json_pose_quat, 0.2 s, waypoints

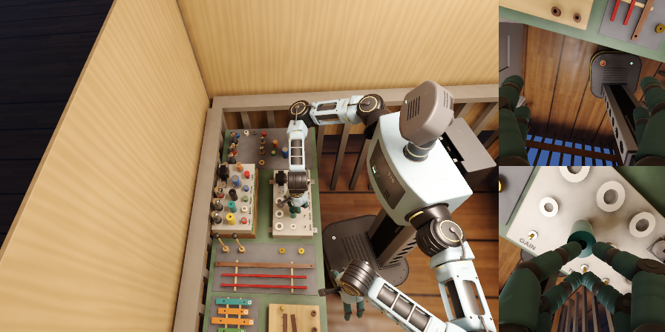R 386 -86 946, 0 0 -100, 40 -92 0, 9, tips 19 -8 131, 19 18 131, -19 7 132, -19 -7 132. L 340 301 1120, 0 0 -100, 0 -100 0, 112, tips 19 66 131, 19 -66 131, -19 -66 131, -19 66 131. Base. Camera 537 432 2176, 0 -53 -85, -97 19 -12
{"right": {"position": [0.386, -0.086, 0.946], "rotation": [0.002, -0.979, -0.203, -0.001], "gripper": 0.009, "thumb": [0.019, -0.008, 0.131], "index": [0.019, 0.018, 0.131], "middle": [-0.019, 0.007, 0.132], "ring": [-0.019, -0.007, 0.132]}, "left": {"position": [0.340, 0.301, 1.120], "rotation": [0.000, -1.000, 0.000, 0.000], "gripper": 0.112, "thumb": [0.019, 0.066, 0.131], "index": [0.019, -0.066, 0.131], "middle": [-0.019, -0.066, 0.131], "ring": [-0.019, 0.066, 0.131]}, "base": [0.000, 0.000, 0.000]}

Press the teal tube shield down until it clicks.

{"right": {"position": [0.385, -0.087, 0.939], "gripper": 0.000, "thumb": [0.019, -0.001, 0.128], "index": [0.019, 0.008, 0.128], "middle": [-0.019, -0.006, 0.126], "ring": [-0.019, 0.006, 0.126]}}
